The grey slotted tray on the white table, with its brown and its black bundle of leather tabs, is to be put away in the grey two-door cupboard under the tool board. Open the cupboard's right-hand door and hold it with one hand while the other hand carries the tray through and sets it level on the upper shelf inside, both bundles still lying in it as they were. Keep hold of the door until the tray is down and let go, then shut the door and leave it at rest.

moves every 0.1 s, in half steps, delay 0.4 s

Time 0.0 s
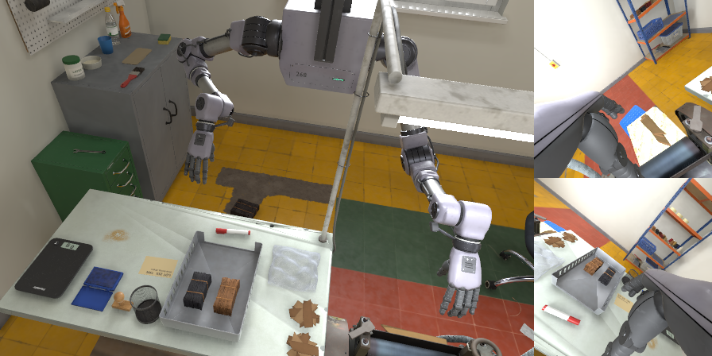C544 R456721482500600500482500402096t515488623i526605624m505606625r484606622l460602603e432662583 L631726374500600500518500598096t515512623i526395624m505394625r484394622l460398603e633695476

hold
R502500499
R506502498499498496500
R516504492495494491500
R523504486493490486500
R538502481488488479500
R546498474483484474500
R551492463474484469500
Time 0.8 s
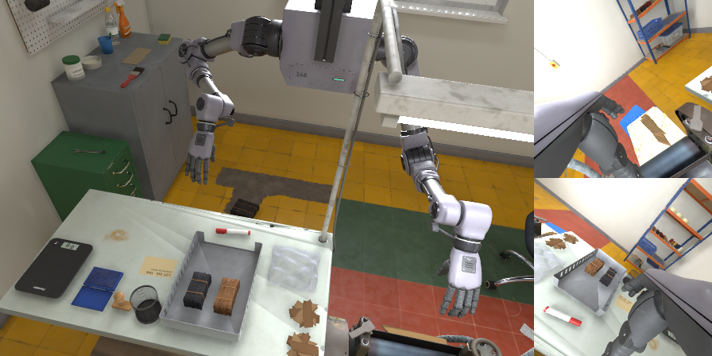C544 R457722482502600499483500401096t515488623i526605624m505606625r484606622l460602603e433663584 L631725374500600500518500598096t515512623i526395624m505394625r484394622l460398603e632695476

R555482456465484466500
R554466448456488464500
R547450441448492461500
R535436437440500461500
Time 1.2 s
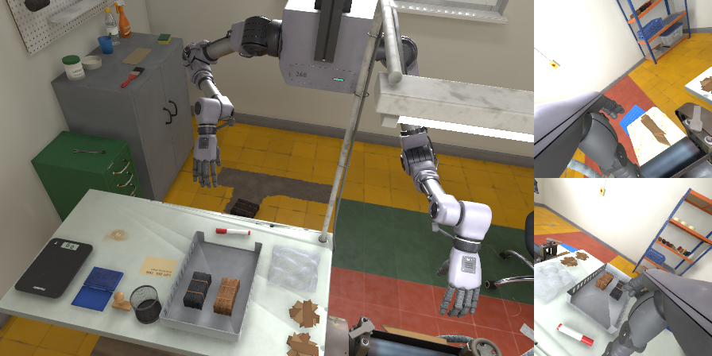C544 R466721477518598490492491401096t515488623i526605624m505606625r484606622l460602603e436667585 L631726374500600500518500598096t515512623i526395624m505394625r484394622l460398603e633695476

R516424435432510462500
R495414436426522464500
R468410443426538464500
R442414454431552465500e577562478
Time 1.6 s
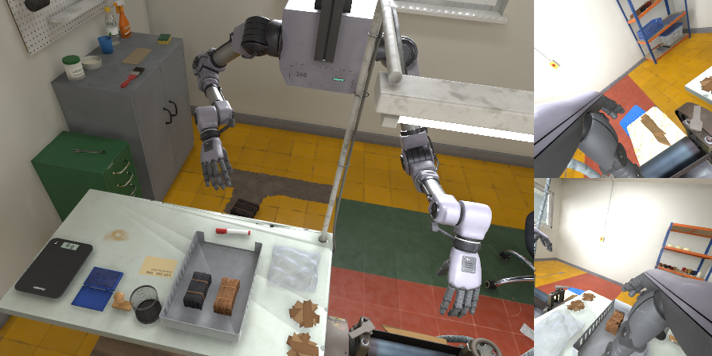C544 R477713464544581462494461408096t515488623i526605624m505606625r484606622l460602603e445676586 L631725374500600500518500598096t515512623i526395624m505394625r484394622l460398603e633695477

R420432471437564465500e575556472
R402454485447574463500e575552466
R394484501461580461500e579550460
R396516511475586453500
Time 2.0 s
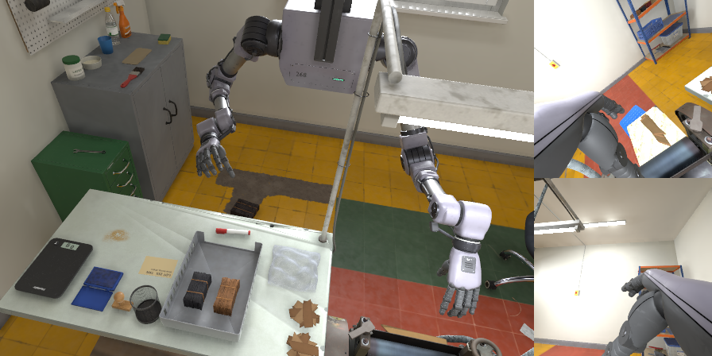C544 R474693450547537420464426444096t515488623i526605624m505606625r484606622l460602603e458688584 L631726374500600500518500598096t515512623i526395624m505394625r484394622l460398603e633695477

R409550519491584448500
R428580525504578444500
R457600523513568440500
R487614517521558438500
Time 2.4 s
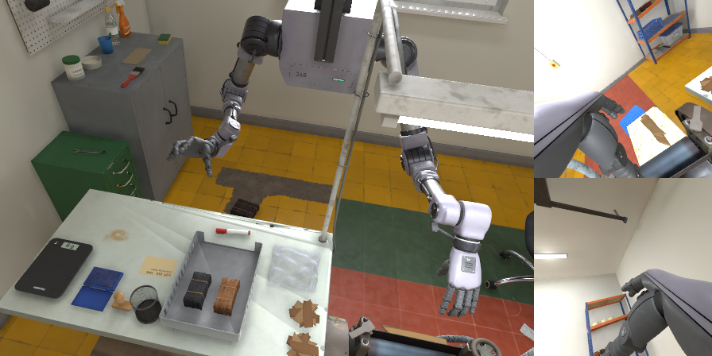C544 R452684447501498400428430501096t515488623i526606624m505606625r484606622l460602603e474699577 L631725374500600500518500598096t515512623i526395624m505394625r484394622l460398603e633695477

R517618511525546436500
R540612505526534436500
R555598500528524440500
R557576495525514451500
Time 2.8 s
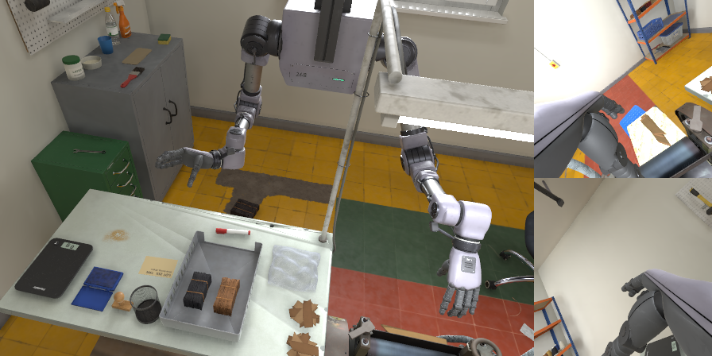C544 R437702453450512414418462542096t515488623i526606624m505606625r484606622l460602603e489707566 L631726374500600500518500598096t515512623i526395624m505394625r484394622l460398603e633695477

R557560495520508459500
R547542496514504468500
R531526498510502480500
R514512497
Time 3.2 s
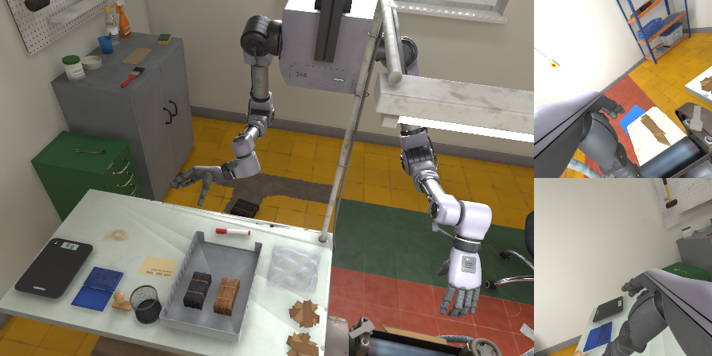C544 R446725454446550433419489557096t515488623i526605624m505606625r484606622l460602603e502710555 L631726374500600500518500598096t515512623i526395624m505394625r484394622l460398603e633695477

R506502498501500497500
hold
hold
R498500501 L501500502
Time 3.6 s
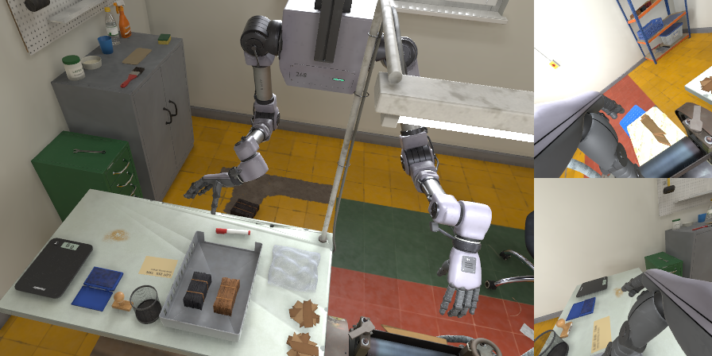C544 R455734454455566440419500559096t515488623i526605624m505606625r484606622l460602603e508710550 L631726374500600500518500598096t515512623i526395624m505394625r484394622l460398603e633695476

L498502513t500497501i500503501m500504500r500504500l501503501
L495506527500498500500t500493501i499507501m500507500r501507500l501505503
L494512549500496500500t500490501i499510501m500510500r501510500l502507504
L491516567500494500500t500489500i499511500m500511500r501511500l501506503
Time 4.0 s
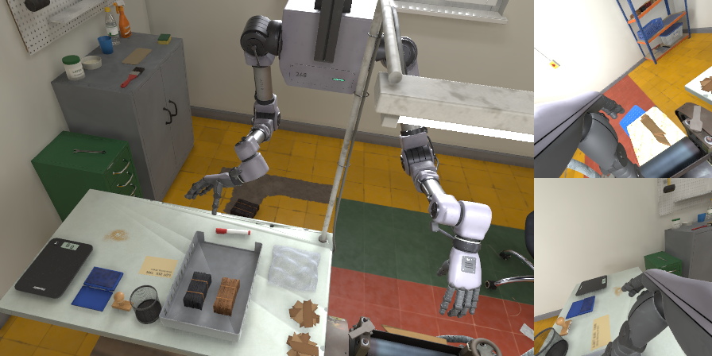C544 R455734454456566440419500559096t515488623i526605624m505606625r484606622l460602603e508710549 L631726374500600500518500598096t515512623i526395624m505394625r484394622l460398603e633695476

R500500500 L489520584501492497500t500489500i499510500m500511500r501511500l501506503
L487524596502492499500t500489500i499510500m500511500r501511500l501506502
L485524603500492500500t500489500i499510500m500511500r501511500l501507502
L485524605500492500500t500489500i499511500m500511500r501511500l502509501
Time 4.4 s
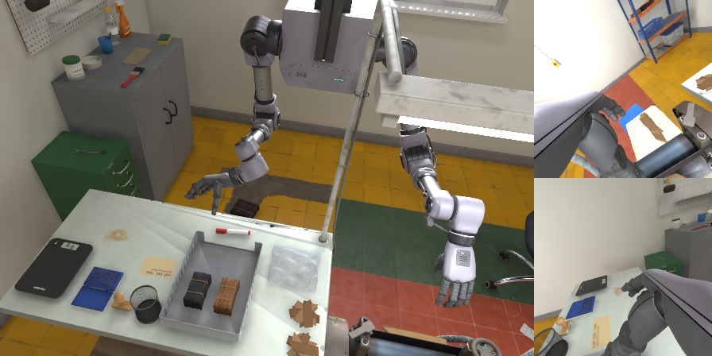C544 R455734454456566440419500559096t515488623i526606624m505606625r484606622l460602603e508710549 L630727382500600500516500599086t515504624i525404626m505402625r485402622l462404606e634698482

L485524603502492499500t500489500i499511500m500511500r501511500l502510500
L485524603502492499500t500490500i499511500m500512500r501511500l502510500
L485526605502492499500t500490500i500505500m500510500r500505500l502510500
L487526602501492497500t500496500i499505500m500505500r500505500l501505500
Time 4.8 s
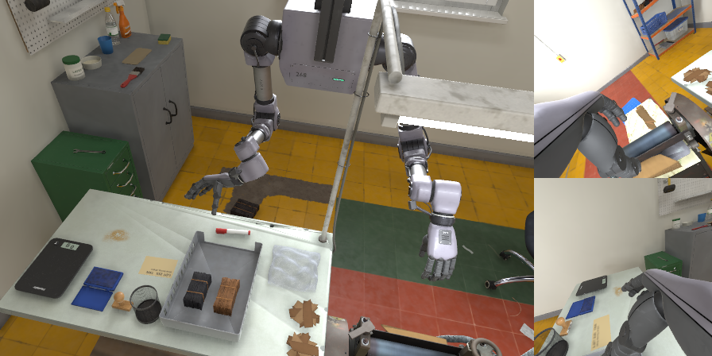C544 R455734454456566440419500559096t515488623i526606624m505606625r484606622l460602603e508710549 L627732402501600499510500599059t515490624i524416626m505416625r486416622l463413609e639703502

L485524603499492498500t500498500i500504500m500503500r500504500l501504500
L485524603500492500500t500501500i500502500m500501500l501504500
L487526604502492499500t500494499i500504499m500503500
L487524602502492499500t500499500i500501500m500501500l500501500
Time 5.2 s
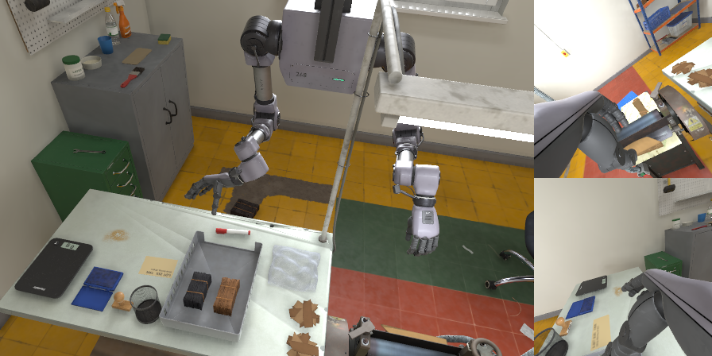C544 R455734454456566440419500559096t515488623i526606624m505606625r484606622l460602603e508710549 L624737424502600500504500600035t515478624i523427626m505429625r487427622l466426610e639705523

L486520587502494499500t500498500i500502500l500501500
L490518575502494499500i500499500m500499500
L494514555
L494510538500498500500
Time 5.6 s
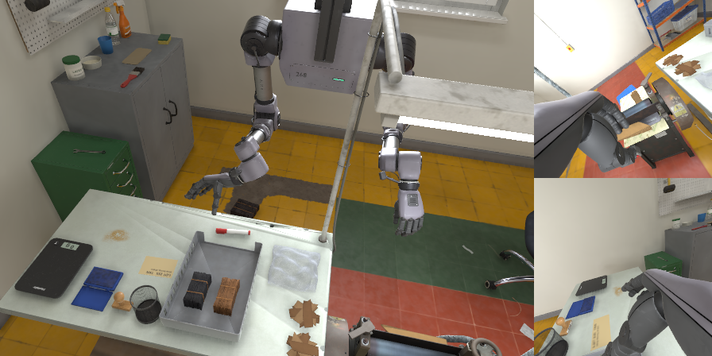C544 R455734454456566440419500559096t515488623i526605624m505606625r484606622l460602603e508710549 L621742446503600500498500600029t515476624i522431625m505432625r487431622l467430609e633702547

L498504518
hold
hold
L499500498
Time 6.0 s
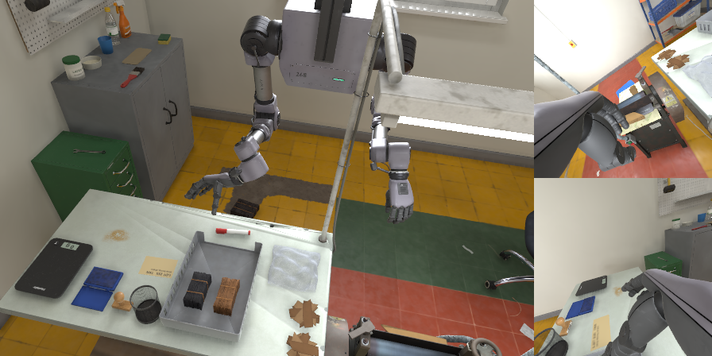C544 R455734454456566440419500559096t515488623i526606624m505606625r484606622l460602603e508710549 L619745460504600501494499600029t515476624i522431625m505431625r487431622l467430609e624697564

hold
B497495500
B492487500
B487477501
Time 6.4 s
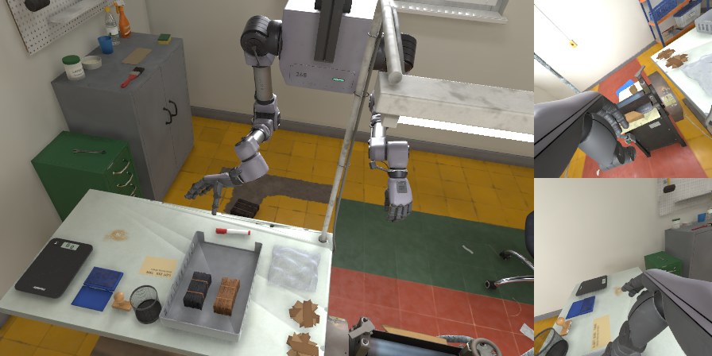C544 R455734454456566440419500559096t515488623i526605624m505606625r484606622l460602603e508710549 L619745462504600501494500600030t515476624i522431625m505431625r487431622l467430609e623695566

B482467501
B477459501
B472452501
B469447501
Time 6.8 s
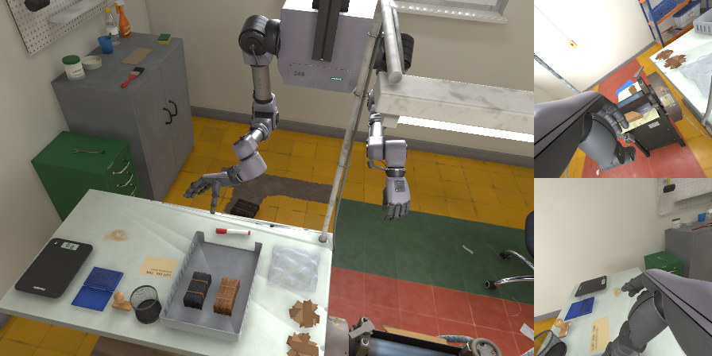C544 R452734456456566440419500559096t515488623i526605624m505606625r484606622l460602603e506710551 L616745464504600501494500600030t515476624i522431625m505431625r487431622l467430609e621695568

B467442501
B466441501
B466440501
B467442501
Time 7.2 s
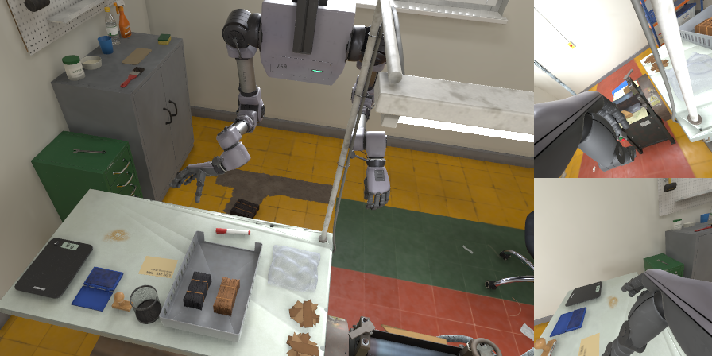C544 R437734469456566440419500559096t515488623i526605624m505606625r484606622l460602603e492710563 L601745477504600501494500600030t515476624i522431625m505431625r487431622l467430609e607695580

B468444501
B470449501
B473453501
B478461501
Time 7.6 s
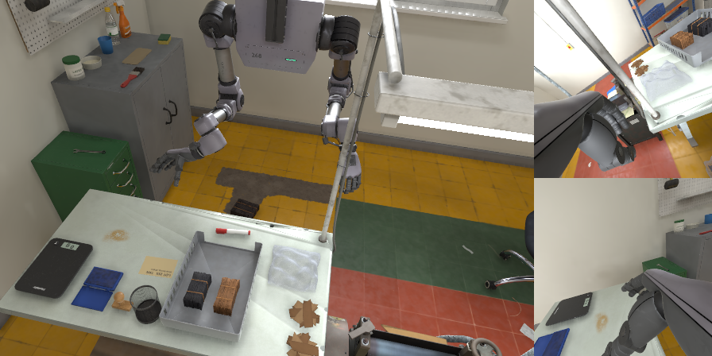C544 R415734487456566439419500559096t515488623i526605624m505606625r484606622l460602603e470710581 L579745496504600501494499600030t515476624i522431625m505431625r487431622l467430609e585695598

B482469501
B488479500
B493488500
B500497498
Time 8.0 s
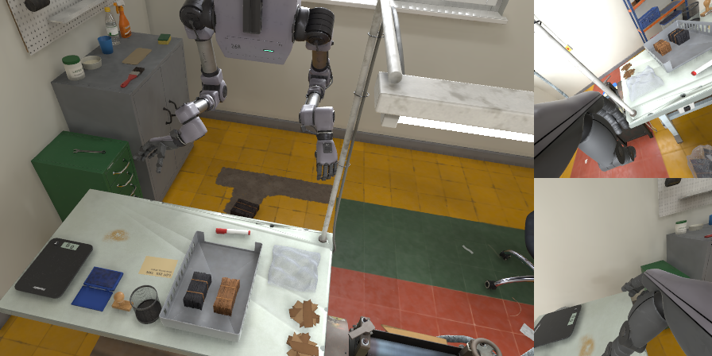C544 R396734503456566439419500558096t515488623i526606624m505606625r484606622l460602603e451710597 L560745512503600501493499600030t515476624i522431625m505431625r487431622l467430609e565695615

B510502489
B522505476
B534506462
B545507451
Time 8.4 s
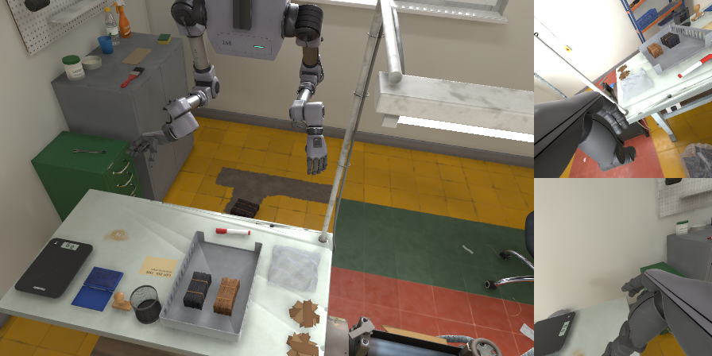C544 R389734509456566439419500558096t515488623i526606624m505606625r484606622l460602603e442710605 L553745518504600501493500600030t515476624i522431625m505431625r487431622l467430609e556695623

B554508440
B561509433
B564509429
B566510426
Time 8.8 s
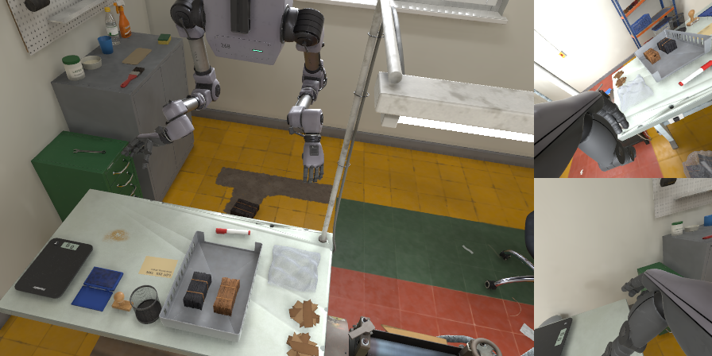C544 R383734506452566443424500565096t515488623i526606624m505606625r484606622l460602603e442710599 L547745503504600500501500600030t515476624i522431625m505431625r487431622l467430609e558695610

B565510427
B563509431
B557508437
B548507447
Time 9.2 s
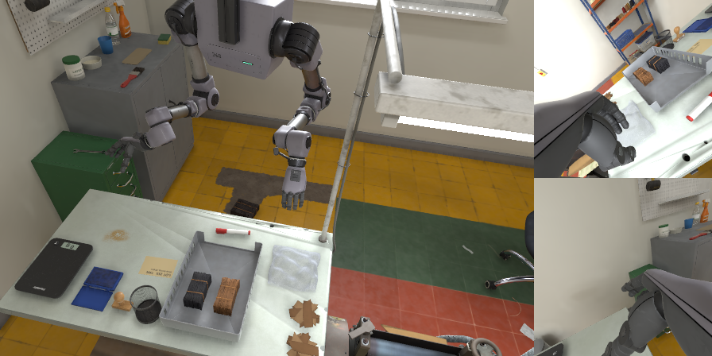C544 R366734502442566453438500578096t515488623i526606624m505606625r484606622l460602603e442710583 L526745466504600500521500598030t515476624i522431625m505431625r487431622l467430609e558696572

B538507457
B526505471
B514503484
hold
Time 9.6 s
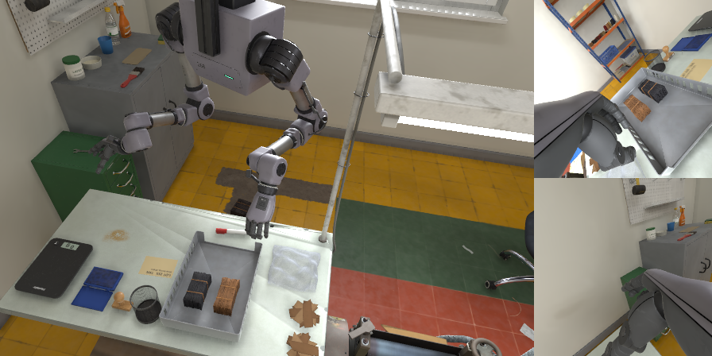C544 R348734502433566466454500589096t515488623i526606624m505606625r484606622l460602603e439710566 L498745435504600499540500592030t515476624i522431625m505431625r487431622l467430609e550696532

hold
hold
hold
hold
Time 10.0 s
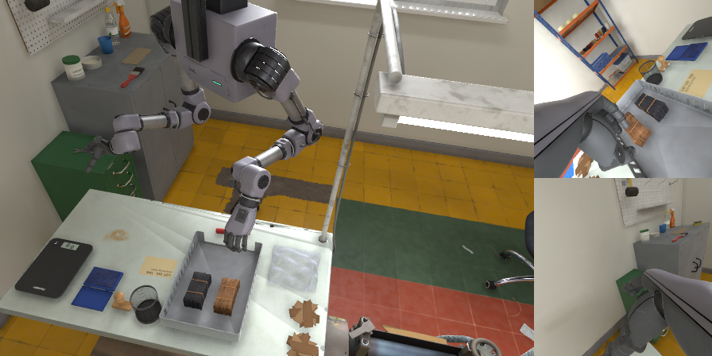C544 R342734503431566471461500592096t515488623i526606624m505606625r484606622l460602603e437710558 L486745425503600499547499588030t515475624i522431625m505431625r487431622l467430609e544696513

hold
hold
Rt500503501i500497501m500496500r500497500l501498501 L495504487502498499500
Rt500507501i499493501m500493500r501493500l501495503 L488510472503496501500
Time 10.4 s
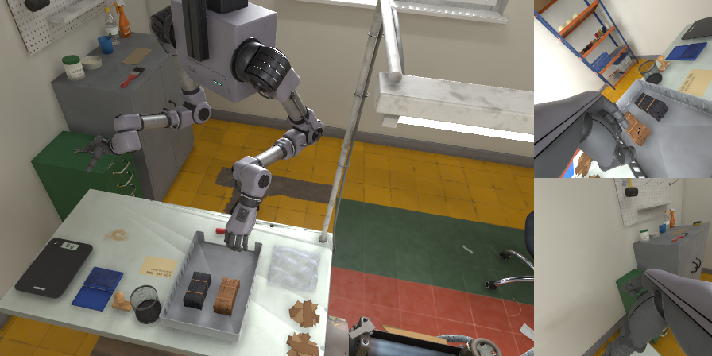C544 R342734503431566471461500592096t515488623i526605624m505606625r484606622l460602603e437710558 L487745426503600499546500589030t515476624i522431625m505431625r487431622l467430609e544695513

Rt500510501i499490501m500490500r501490500l502493504 L480514454505494502500
Rt500511500i499490500m500489500r501489500l501494503 L475520439507492502500
Rt500510500i499490500m500489500r501489500l501493503 L467526423510490503500
Rt500510500i499490500m500489500r501489500l502493503 L461530412510488503500
Rt500511500i499490500m500489500r501489500l502491502 L462530407510488503500
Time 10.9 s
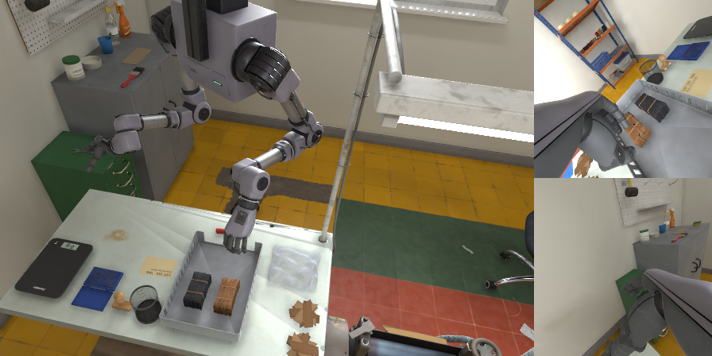C544 R342734503431566471461500592096t515491624i526602625m505603625r484603622l461600604e437710558 L486746423503600500545499589030t515476624i522431625m505431625r487431622l467430609e543697510

Rt500512500i499489500m500489500r501489500l502490501 L461532406510488505500
Rt500512500i499489500m500489500r501489500l502490500 L462532407510488505500
Rt500503500i500499500m500499500r500495500 L460532408511488502500
Rt501516498i499492499m500496499r500495500l501494500 L460530408511488502500
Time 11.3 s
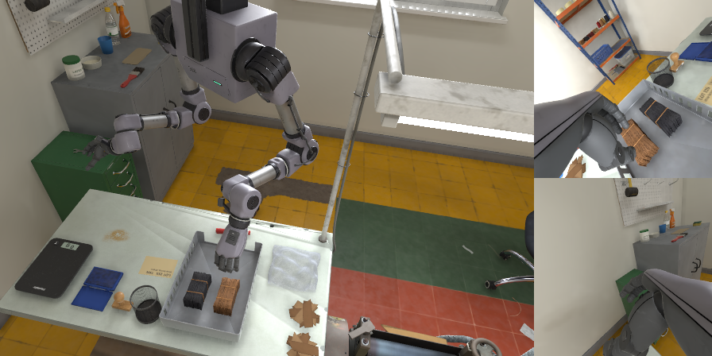C544 R342734503431566471461500592071t515504624i524589626m505589625r485589622l463591608e437710558 L479752408501600506539494592030t515475624i522431625m505431625r487431622l467430609e538704492

Rt500499500i500497500m500498500r500498500l500499500 L463528411510488503500
Rt500501500m500495500l501497500 L467528418508488504500
Rt500507499i500495499m500497500 L469524430505490502500
Rt499500500i500500499 L475518447505494502500
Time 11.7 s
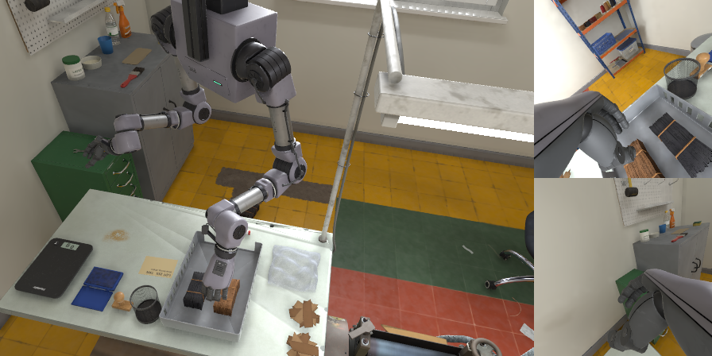C544 R342734503431566471461500592046t515516624i523577626m505577625r487577622l465579609e437710558 L470759388497599515531487594030t515475624i522431625m505431625r487431622l467430609e526708471

Ri500501500 L484512465503496501500
L494506483
L499502496
Rt500499500
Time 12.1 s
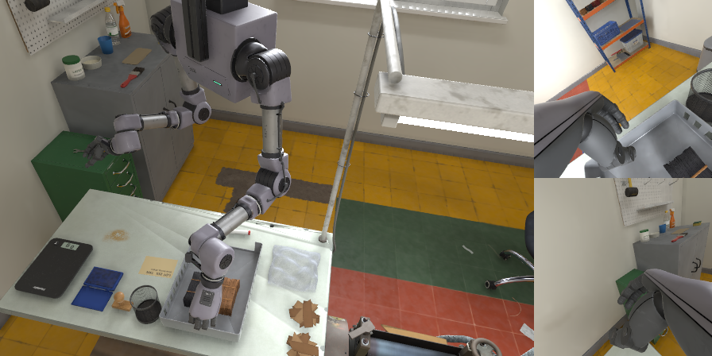C544 R342734503431566471461500592041t515519624i523574626m505575625r487575622l466576609e437710558 L464764373494598521524481595030t515475624i522431625m505431625r487431622l467430609e512707455

hold
L501502502
L503512503
L505526507500498500500
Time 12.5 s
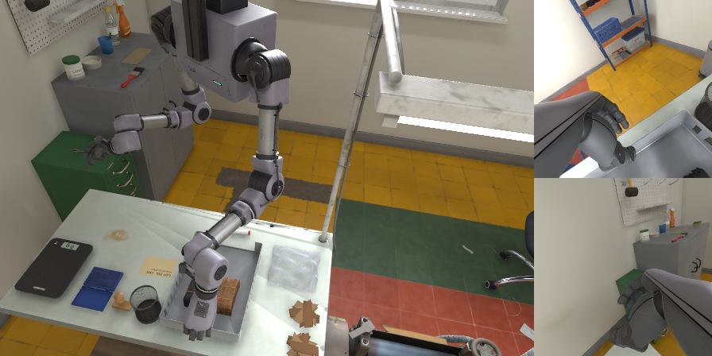C544 R342734503431566471461500592039t515520624i523574625m505574625r487575622l466575609e437710558 L461766367492597523522479595030t515475624i522431625m505431625r487431622l467430609e508706451

L505544507
L501556504
L501556502
L500548500
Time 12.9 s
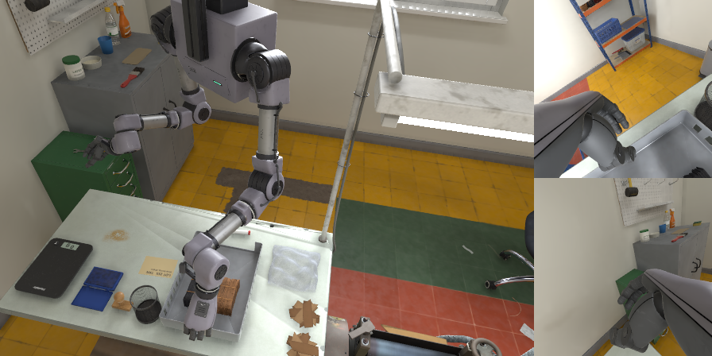C544 R342734503431566471461500592040t515520624i523574625m505574625r487575622l466575609e437710558 L461767367492597523522480595030t515475624i522431625m505431625r487431622l467430609e508706451

L502540499
L500532500
L500528500
L500524500
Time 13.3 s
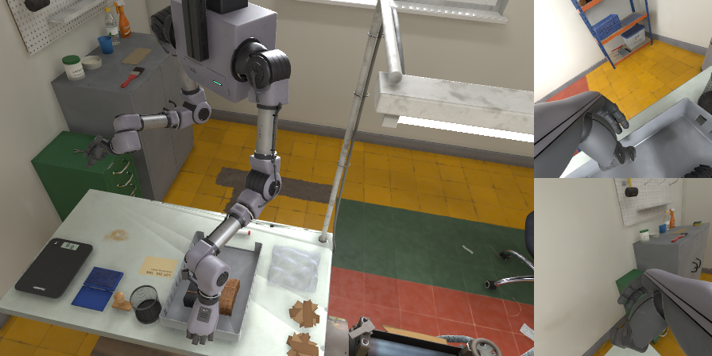C544 R342734503431566471461500592040t515520624i523574625m505574625r487575622l466575609e437710558 L462777368492597523521479595030t515475624i522431625m505431625r487431622l467430609e506706452

L500514500
hold
hold
hold
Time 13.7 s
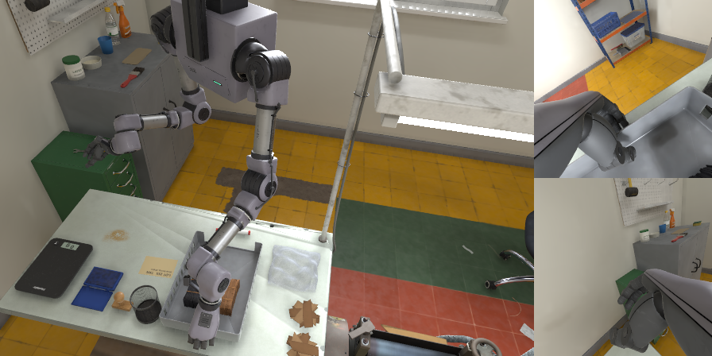C544 R342734503431566471461500592040t515520624i523574625m505574625r487575622l466575609e437710558 L462785368492597523521479595030t515475624i522431625m505431625r487431622l467430609e502705450

Lt500497500i500503500m500504500r500504500l501503500
Lt500495500i500504500m500505500r500505500l501505500
Li500504500m500505500r500505500l501505500
Lt500496500i500505500m500505500r500505500l501505500
Lt500496500i500505500m500505500r500505500l501506500
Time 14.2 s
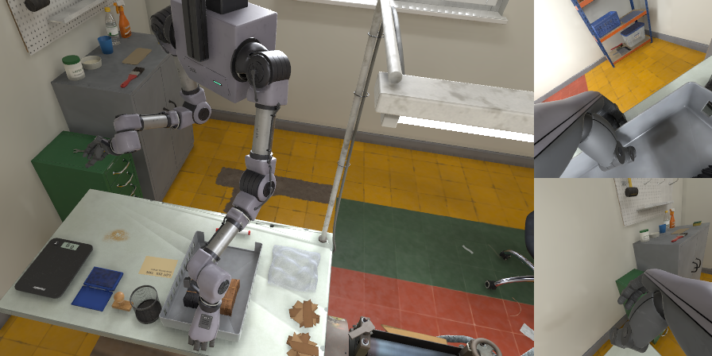C544 R342734503431566471461500592040t515520624i523574625m505574625r487575622l466575609e437710558 L462787368492597523521480596030t515475624i522431625m505431625r487431622l467430609e502705450

Lt500496500i500505500m500505500r500505500l501506500
Lt500496500i500505500m500505500r500505500l501506500
Lt500496500i500505500m500505500r500505500l501506500
Lt500496500i500505500m500505500r500505500l501506500
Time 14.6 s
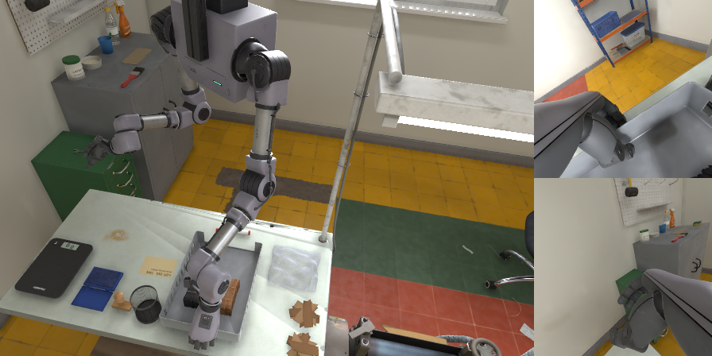C544 R342734503431566471461500592040t515520624i523574625m505574625r487575622l466575609e437710558 L462787368492597523521480596020t515471624i522435625m505437625r488437622l468436610e502705450

Lt500496500i500505500m500506500r500506500l501505500
Lt500496500i500505500m500505500
Li500505500
Lt501486495i499507497m500504497r500504500l501503500
